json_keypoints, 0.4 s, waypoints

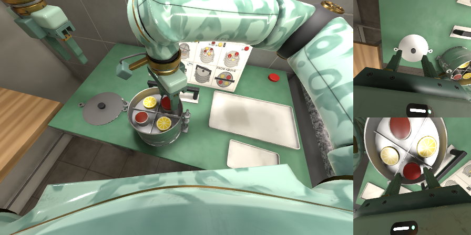R 379 3 139, 0 0 -100, 88 48 0, 57. L 520 288 196, 0 0 -100, -36 -93 0, 52. Base. Camera 159 -5 435, 46 -4 -89, -8 -100 0
{"right": {"points": [378.6, 3.3, 258.7, 345.2, -15.4, 138.7, 412.4, 21.7, 138.8]}, "left": {"points": [520.0, 288.2, 315.7, 506.5, 254.4, 195.7, 532.7, 321.8, 195.6]}, "base": [0.0, 0.0, 0.000]}

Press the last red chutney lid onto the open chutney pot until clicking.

{"right": {"points": [395.6, -47.2, 303.8, 358.0, -62.5, 183.7, 433.7, -32.2, 183.8]}, "left": {"points": [519.7, 288.1, 315.7, 506.2, 254.3, 195.8, 532.5, 321.7, 195.6]}, "base": [0.1, -0.2, 0.001]}
